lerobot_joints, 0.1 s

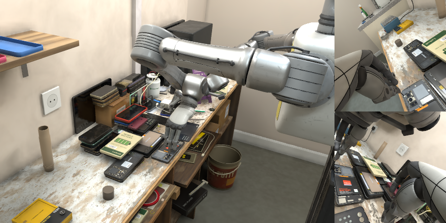R joints 44 65 -65 121 -157 26 -129, 529 -111 87, 29 30 -91, 64 64 42, 12, tips 16 31 122, 18 71 124, 7 47 80, -11 44 71. L joints 93 20 -109 95 -91 97 3, 463 82 80, 5 11 -99, 0 -99 -11, 0, tips 17 -43 133, 26 -59 136, 6 -60 135, -11 -72 132. Torso joints 713. Camera 80 967 710, 37 -81 -46, -90 -44 5
{"right_j1.pos": 44.4, "right_j2.pos": 64.7, "right_j3.pos": -64.8, "right_j4.pos": 121.2, "right_j5.pos": -157.1, "right_j6.pos": 25.9, "right_j7.pos": -129.3, "right_grip.pos": 12, "right_thumb_x.pos": 16.4, "right_thumb_y.pos": 30.8, "right_thumb_z.pos": 122.3, "right_index_x.pos": 18.2, "right_index_y.pos": 70.9, "right_index_z.pos": 123.7, "right_middle_x.pos": 7.0, "right_middle_y.pos": 46.9, "right_middle_z.pos": 80.0, "right_ring_x.pos": -11.0, "right_ring_y.pos": 43.8, "right_ring_z.pos": 71.1, "left_j1.pos": 92.7, "left_j2.pos": 19.7, "left_j3.pos": -108.9, "left_j4.pos": 95.0, "left_j5.pos": -90.6, "left_j6.pos": 97.3, "left_j7.pos": 3.3, "left_grip.pos": 0, "left_thumb_x.pos": 17.4, "left_thumb_y.pos": -43.1, "left_thumb_z.pos": 133.3, "left_index_x.pos": 26.3, "left_index_y.pos": -59.1, "left_index_z.pos": 135.7, "left_middle_x.pos": 6.5, "left_middle_y.pos": -60.0, "left_middle_z.pos": 135.5, "left_ring_x.pos": -11.2, "left_ring_y.pos": -72.4, "left_ring_z.pos": 131.6, "t1.pos": 713.1}

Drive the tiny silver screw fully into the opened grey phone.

{"right_j1.pos": 44.4, "right_j2.pos": 64.8, "right_j3.pos": -64.8, "right_j4.pos": 121.2, "right_j5.pos": -157.1, "right_j6.pos": 25.9, "right_j7.pos": -129.3, "right_grip.pos": 11, "right_thumb_x.pos": 16.7, "right_thumb_y.pos": 30.7, "right_thumb_z.pos": 122.3, "right_index_x.pos": 18.3, "right_index_y.pos": 70.1, "right_index_z.pos": 123.7, "right_middle_x.pos": 7.0, "right_middle_y.pos": 47.2, "right_middle_z.pos": 79.8, "right_ring_x.pos": -10.3, "right_ring_y.pos": 43.9, "right_ring_z.pos": 70.7, "left_j1.pos": 92.8, "left_j2.pos": 19.8, "left_j3.pos": -108.8, "left_j4.pos": 95.0, "left_j5.pos": -90.4, "left_j6.pos": 97.4, "left_j7.pos": 3.6, "left_grip.pos": 0, "left_thumb_x.pos": 20.0, "left_thumb_y.pos": -55.7, "left_thumb_z.pos": 128.8, "left_index_x.pos": 23.3, "left_index_y.pos": -47.9, "left_index_z.pos": 131.3, "left_middle_x.pos": 6.5, "left_middle_y.pos": -57.3, "left_middle_z.pos": 134.1, "left_ring_x.pos": -11.2, "left_ring_y.pos": -72.1, "left_ring_z.pos": 131.4, "t1.pos": 713.0}
